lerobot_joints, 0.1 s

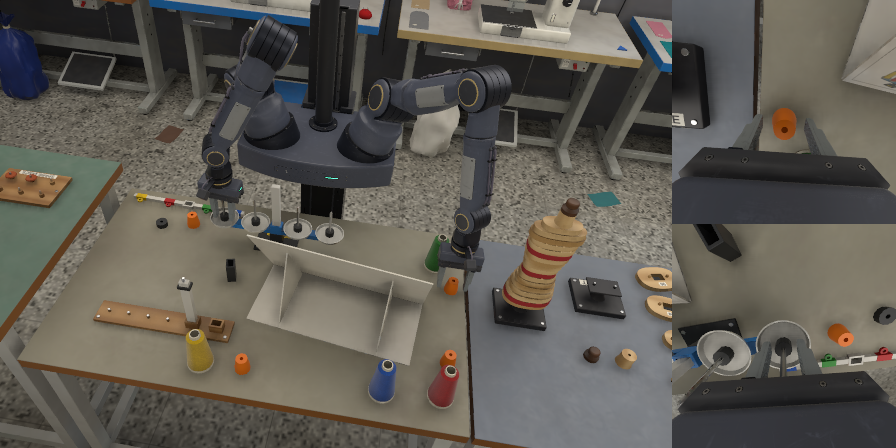R joints -41 59 -58 132 77 28 111, 321 -220 87, 0 0 -100, -8 -100 0, 36. L joints 27 46 -17 105 5 12 -43, 396 432 24, 13 0 -99, 0 -100 0, 60. Torso joints 569. Base. Camera 1326 176 1099, -71 -6 -70, -14 99 6
{"right_j1.pos": -41.1, "right_j2.pos": 59.4, "right_j3.pos": -58.3, "right_j4.pos": 132.2, "right_j5.pos": 76.9, "right_j6.pos": 27.9, "right_j7.pos": 110.8, "right_grip.pos": 33, "left_j1.pos": 27.3, "left_j2.pos": 45.9, "left_j3.pos": -16.7, "left_j4.pos": 104.6, "left_j5.pos": 5.0, "left_j6.pos": 12.2, "left_j7.pos": -43.5, "left_grip.pos": 54, "t1.pos": 568.8, "forward.pos": 0.0, "left.pos": 0.0, "turn_left.pos": 0.0}

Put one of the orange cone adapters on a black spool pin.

{"right_j1.pos": -46.3, "right_j2.pos": 57.6, "right_j3.pos": -63.9, "right_j4.pos": 132.9, "right_j5.pos": 69.7, "right_j6.pos": 31.4, "right_j7.pos": 117.3, "right_grip.pos": 33, "left_j1.pos": 27.2, "left_j2.pos": 46.0, "left_j3.pos": -16.7, "left_j4.pos": 104.4, "left_j5.pos": 5.0, "left_j6.pos": 12.3, "left_j7.pos": -43.4, "left_grip.pos": 21, "t1.pos": 568.9, "forward.pos": 0.2, "left.pos": 0.2, "turn_left.pos": 0.0}
